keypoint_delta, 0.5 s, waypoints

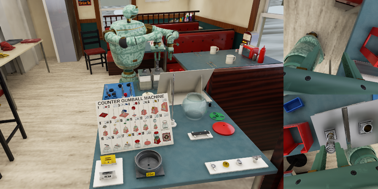R 121 523 1685, 1 100 0, -99 1 -12, 22. L 269 599 1943, 0 100 0, 12 0 -99, 56. Base. Camera 778, -2 46 89, 100 4 0

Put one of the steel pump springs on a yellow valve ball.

R500506499479500498522500503 L500500500 B500500500
